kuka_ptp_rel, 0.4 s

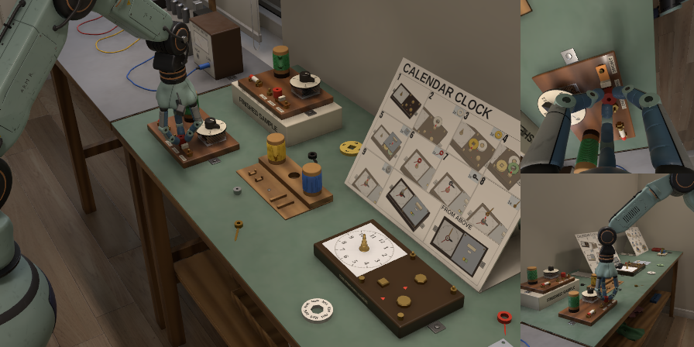R joints -27 33 91 -6 46 -102, 465 244 53, 0 0 -100, -68 73 0, 16, tips 0 -14 146, 16 8 147, -14 8 147. Torso joints 221. Camera -102 -1228 979, 38 74 -56, 87 -50 -6

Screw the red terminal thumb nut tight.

PTP_REL {A1 -0.10, A2 0.05, A3 -0.05, A4 0.04, A5 0.39, A6 47.87}
GRIP(0.6)
